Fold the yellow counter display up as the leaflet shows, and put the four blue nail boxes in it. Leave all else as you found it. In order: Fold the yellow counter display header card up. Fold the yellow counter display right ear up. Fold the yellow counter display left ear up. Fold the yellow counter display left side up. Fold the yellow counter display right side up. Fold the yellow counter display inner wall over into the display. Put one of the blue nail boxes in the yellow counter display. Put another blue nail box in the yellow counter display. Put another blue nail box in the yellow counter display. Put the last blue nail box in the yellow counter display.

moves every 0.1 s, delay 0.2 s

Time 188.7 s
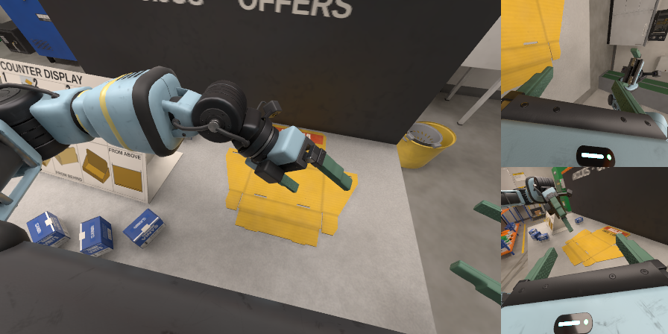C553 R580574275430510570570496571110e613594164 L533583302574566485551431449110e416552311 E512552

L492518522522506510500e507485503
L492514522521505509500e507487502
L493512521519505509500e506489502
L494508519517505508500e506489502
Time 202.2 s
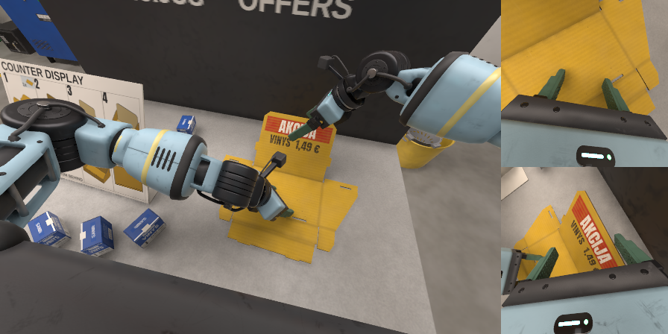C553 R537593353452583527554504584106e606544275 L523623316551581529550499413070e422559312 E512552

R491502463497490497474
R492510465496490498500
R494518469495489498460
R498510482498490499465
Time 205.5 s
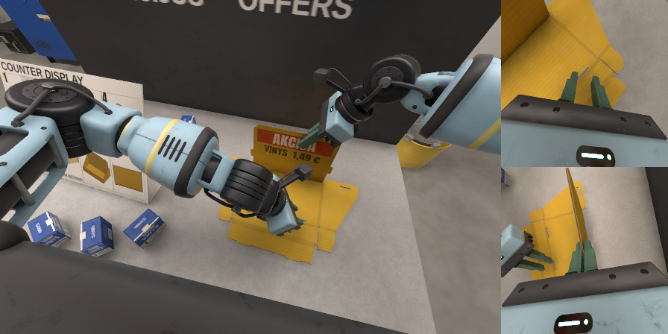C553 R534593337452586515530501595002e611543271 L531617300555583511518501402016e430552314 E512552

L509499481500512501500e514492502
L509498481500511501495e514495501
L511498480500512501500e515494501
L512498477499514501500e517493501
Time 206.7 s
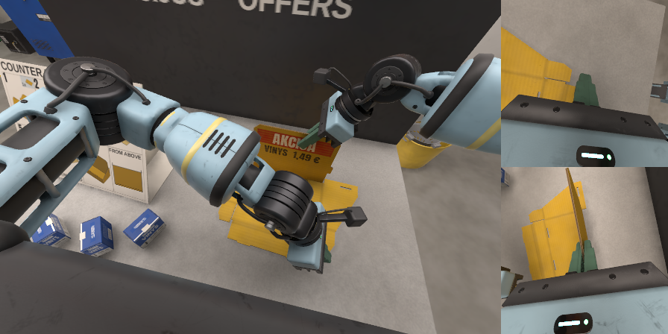C553 R534593337452586515530501595002e611543271 L542615278551585485471501404000e447546314 E512552

L507512501499500501500
L512522502
L510524502
L505520504
L502512506
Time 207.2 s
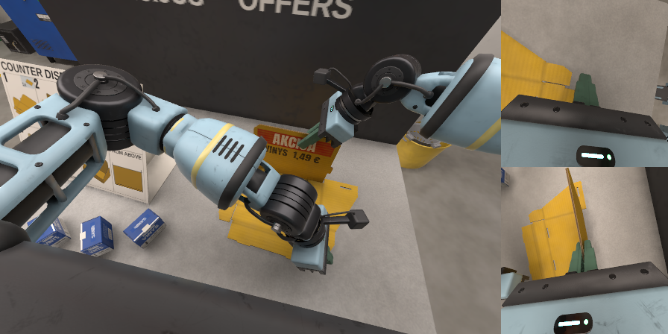C553 R534593337452586515530501595002e611543271 L546620278550585484471500404000e450551313 E512552

L502505508
L503505512e502498500
L504505515
L503503513
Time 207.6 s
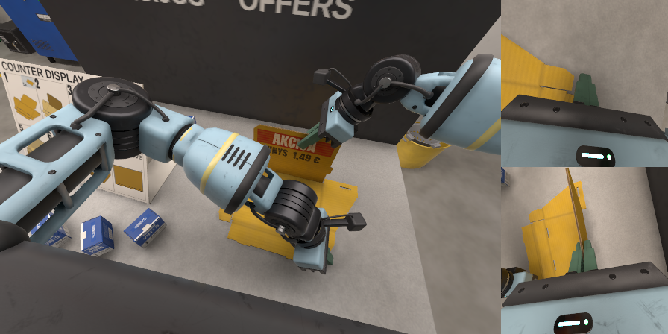C553 R534593337452586515530500595002e612543271 L547624280551585483470499405000e451552314 E512552

L503500510
L502497507
L502493505501499500500
L501490504
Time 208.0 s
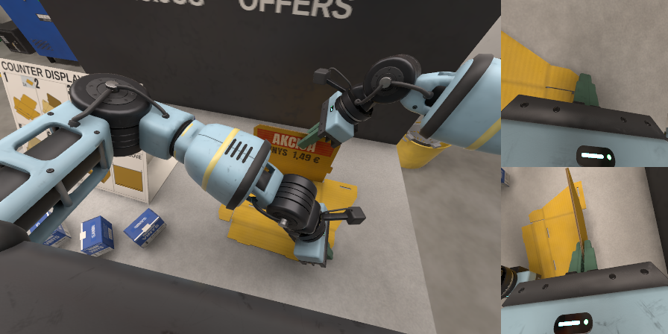C553 R534593337452586515530500595002e611543271 L547623282550585483470499404000e451551313 E512552

L500490505
L501489506
L501488508
L502488511
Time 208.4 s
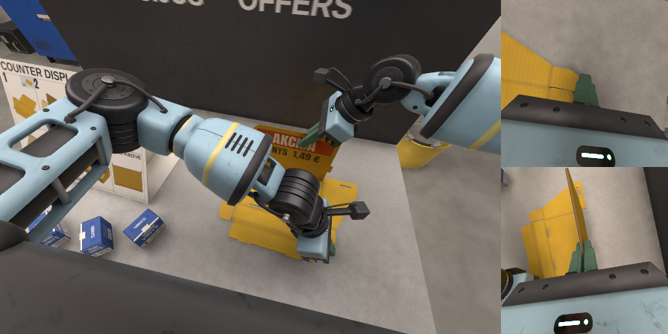C553 R534593337452586516530499595002e611543271 L548620283550585484471499404000e450549313 E512552

L503489513
L503490515
L504492518
L505496521
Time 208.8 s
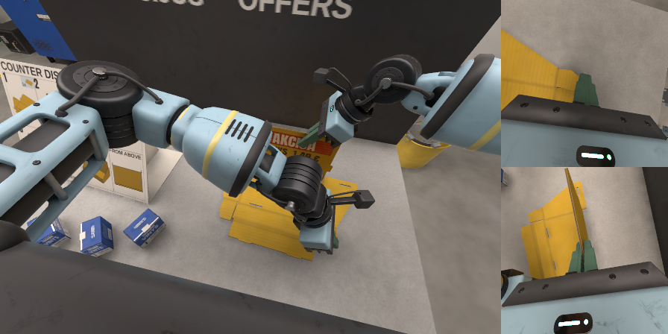C553 R534593337452586516530498595002e611543271 L549615286550585483471499404000e450546314 E512552

L505501523
L506503520
L505504518e505502499
L505507516
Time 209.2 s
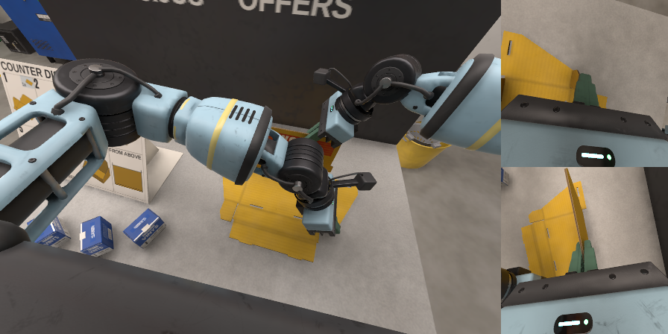C553 R534593337452586515530500595002e611543271 L551613295550585484471499404000e450547313 E512552

L505510515
L504513512
L503513510
L502513506
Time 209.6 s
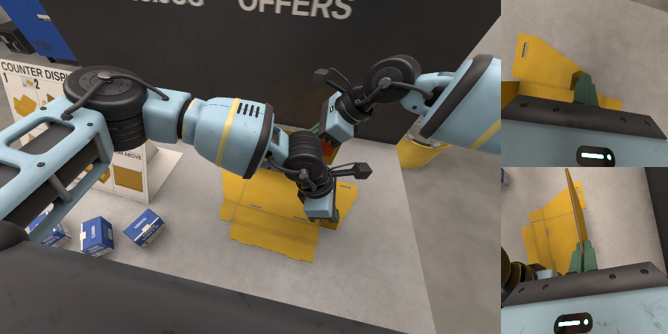C553 R534593337452586515530500595002e611543271 L553617302550585484471499404000e452550313 E512552

L501512504
L500509502
L500505502
hold
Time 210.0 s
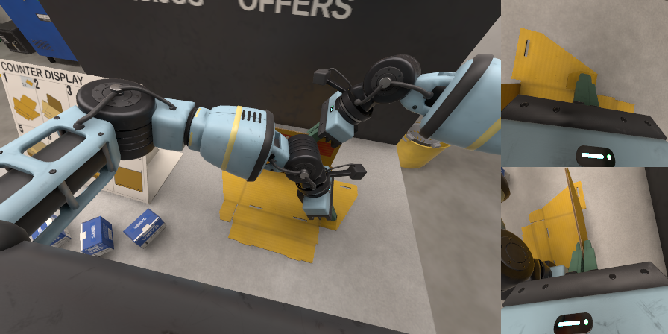C553 R534593337452586515530500595002e611543271 L554622304551585484471499404000e453553313 E512552

hold
L497484501
L491467500
L474472497
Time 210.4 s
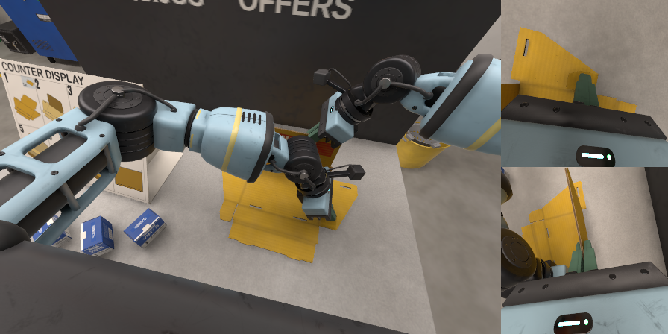C553 R534593337452586515530500595002e611543271 L554622304551585484471499404000e452552313 E512552

L454491494
L445500493e449490502
L444501493
L445501493
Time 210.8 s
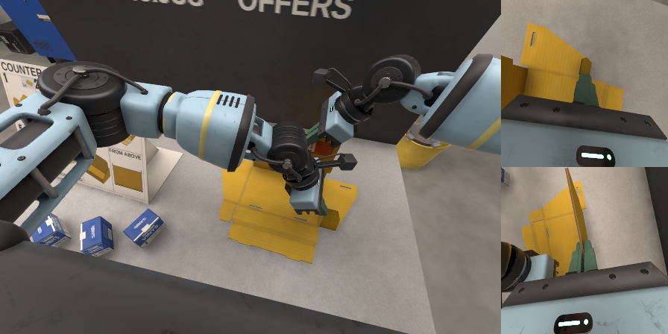C553 R534593337452586515530500595002e611543271 L540613303551585485471500404000e435545315 E512552

L445501492
L444501492
L444501493e447495482
L445501493
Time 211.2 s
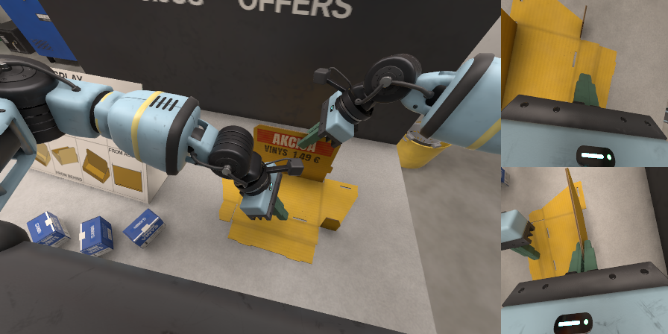C553 R534593337452586515530500595002e611543271 L516613299551585485471500404000e412544311 E512552

L446501493499500500500
L449501494
L456501494
L474501496
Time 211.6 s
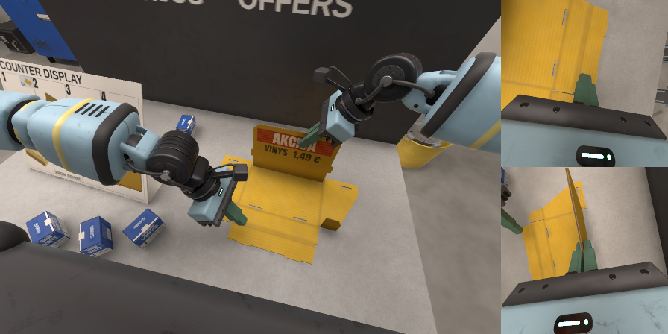C553 R534592336452586515530500595002e611543270 L492613297551585485472500404000e389543299 E512552

hold
hold
hold
L506514503e510502508
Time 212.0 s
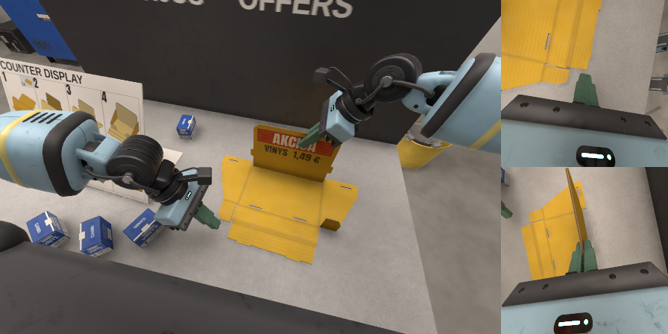C553 R534593336452586515530500595002e611543271 L483613295551585485471500404000e383544294 E512552

L511526506
L509527506
L503521505
L501512506
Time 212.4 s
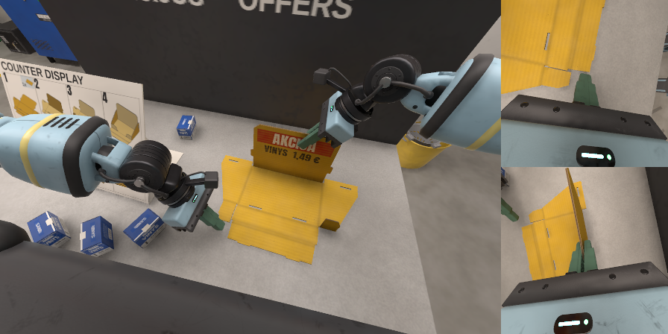C553 R534593337452586515530501595002e611543271 L486621297550585484471499404000e388547298 E512552

L502505507
L503504511
L504504515
L504502514
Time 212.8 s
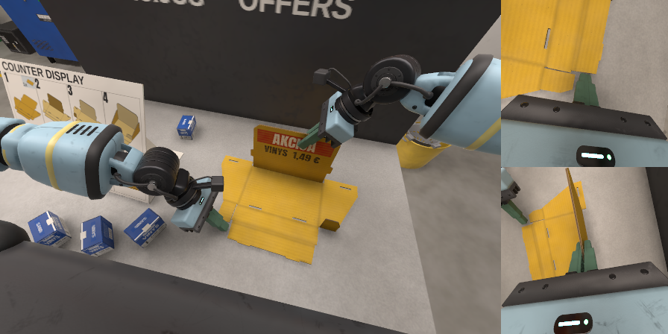C552 R534593337452586515530500595002e611543271 L487624299550585483471499404000e389548299 E512552

L503499510
L503496506
L502493503
L502490503
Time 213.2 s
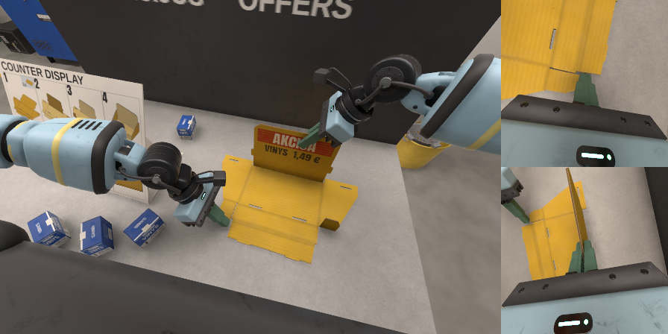C553 R534593337452586516531500595002e611543270 L487623301550585483471498404000e389548299 E512552

L502489504
L502488506
L502488507
L503488510e502491502
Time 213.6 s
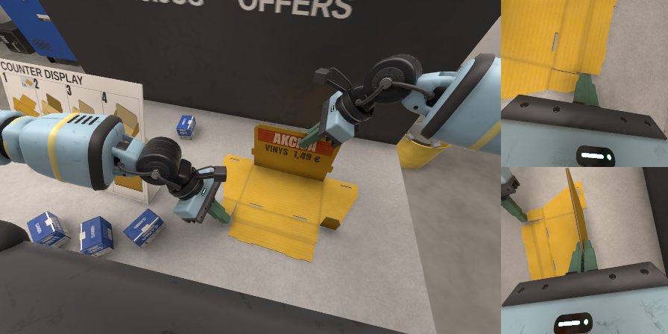C553 R535593337452586516531499595002e611543270 L488620302550585484471499404000e389546299 E512552

L504488512
L505489515
R498501498 L506491517501500500500
L506495519
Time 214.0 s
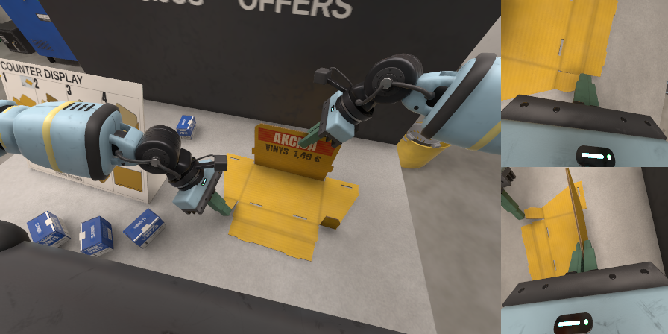C553 R535593337453586517531498595002e612542270 L489615306550585484471499404000e390543300 E512552

L507500521
L507504520
L505505518
L505507516
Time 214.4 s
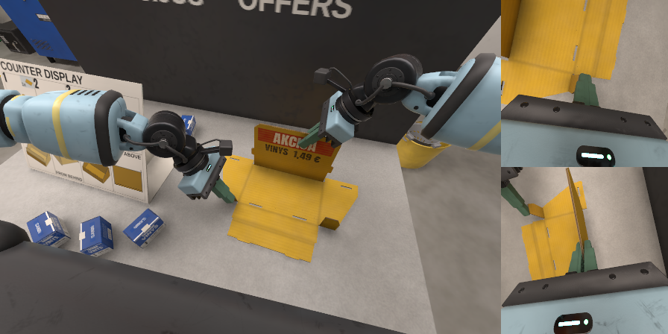C553 R534593337452586516531500595002e611543270 L491613313550585484471499404000e394544302 E512552

L504510515
L504512513
L503513510
L502513507
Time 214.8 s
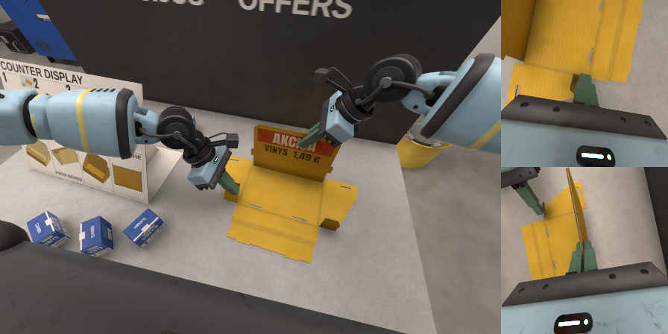C553 R534593337452586515530500595002e611543271 L493617320550585484471499404000e398547304 E512552

L501512504
L500509502
L500506501
hold
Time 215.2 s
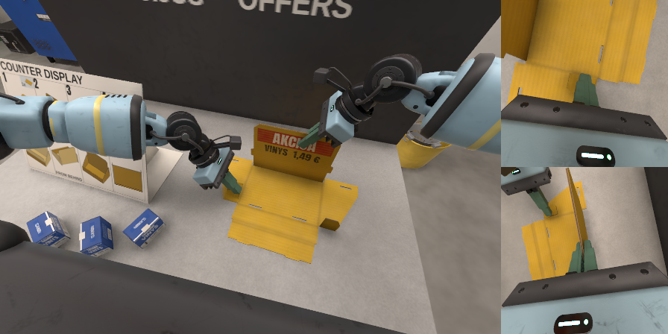C553 R534593337452586515530500595002e611543271 L494622323550585484471499404000e399549305 E512552

hold
hold
L500481500e498487500
L499461501500499500500e494477498
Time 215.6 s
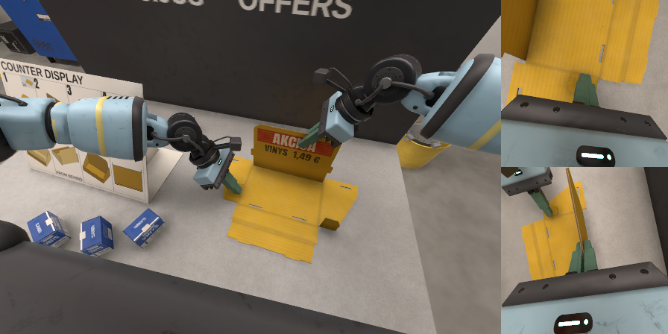C553 R534593337452586516530500595002e611543271 L494622323551585484471500404000e399549305 E512552

L498464504500493500500
L495483506500487500500
L493495510500483500500
L492500512500481500500
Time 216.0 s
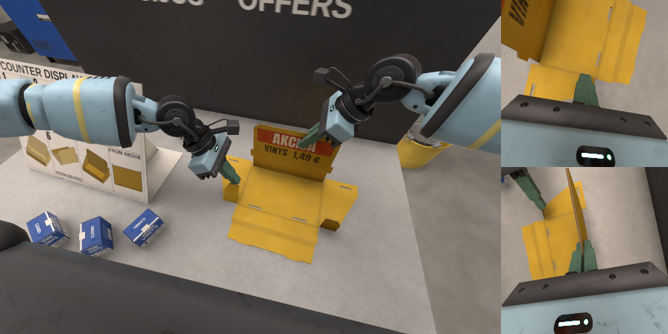C553 R534593337452586515530500595002e611543271 L493609324552585489481500402000e396542304 E512552

L492502512500481500500
L492502511500481500500
L492502511501480500500
L492502512501480500500
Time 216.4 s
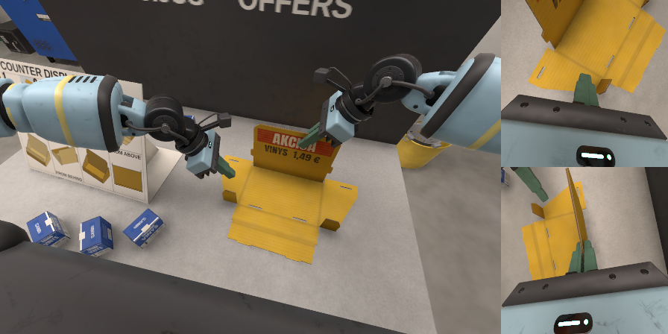C553 R534593337452586515530500595002e611543271 L490610329553585504509499400000e392540301 E512552

L491502511500481501500e497496498
L491501511500481501500e497496498
L491502511500480500500e497498498
L491502512500480500500
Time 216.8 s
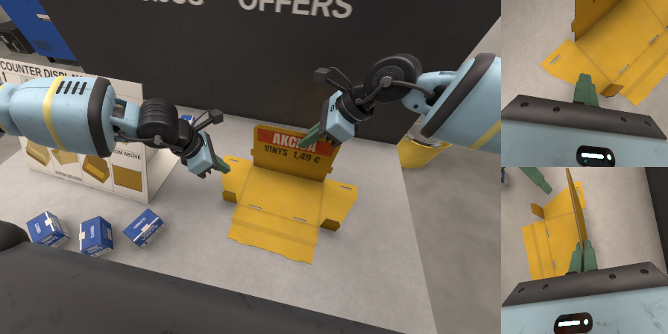C553 R534593337452586515530500595002e611543271 L486610334548585519537500407000e390539300 E512552

L491502512500480500500
L491502511501480500500
L490502510501481500500
L490502511500481500500
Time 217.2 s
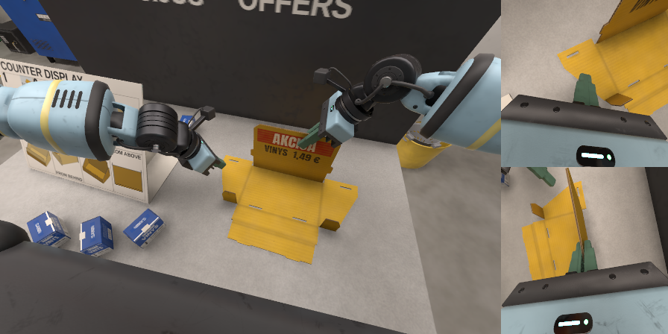C553 R534593337452586515530500595002e611543271 L482611339541585533563500422000e390540300 E512552

L490502511500480500500
L490503510500480501500e506502504
L490502510500481500500e507502504
L490501511500481500500e506502504
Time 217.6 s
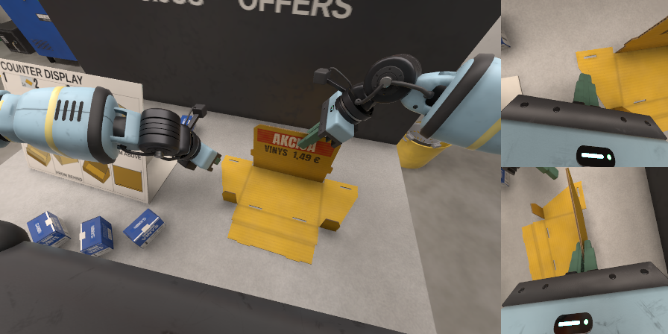C553 R534593337452586515530501595002e611543271 L477613344529585543583500444000e391542300 E512552

L490502510501481500500e506504504
L492501509501483500500e506503504
L495501505500490501500
hold
